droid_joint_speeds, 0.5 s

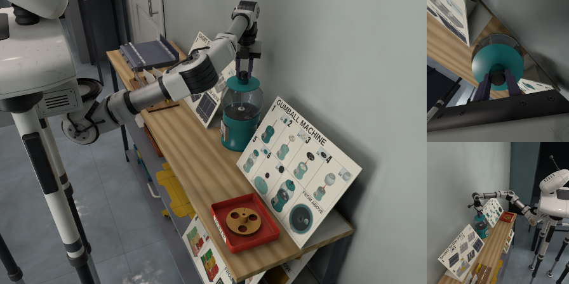R joints 30 115 -89 73 -66 99 -11, 812 92 299, -1 -1 -100, 83 -56 -1, 31. Torso joints 680. Camera 197 -964 909, 34 72 -60, 91 -42 0

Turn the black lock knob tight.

[0.01, -0.02, 0.04, 0.01, -0.04, 0.01, -0.27, 0.58, 0.000]
